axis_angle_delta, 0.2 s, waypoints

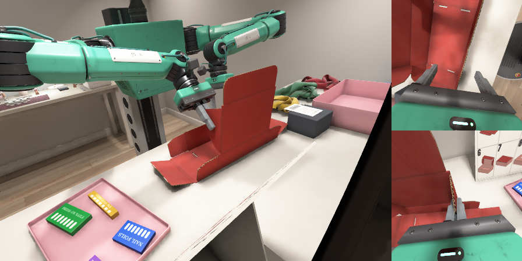R 580 -115 937, 72 -4 -69, -5 -100 0, 3. L 451 69 896, 25 -13 -96, -97 4 -25, 94. Base. Camera 940 -463 1184, -69 55 -46, 66 75 -9

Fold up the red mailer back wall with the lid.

right position: 0.0 0.1 -0.4; rotation: -0.43 0.90 0.04 1.0; gripper: 0.4
left position: 0.3 5.0 -0.1; rotation: -0.83 0.53 -0.15 9.7
base: 0.0 0.0 0.0
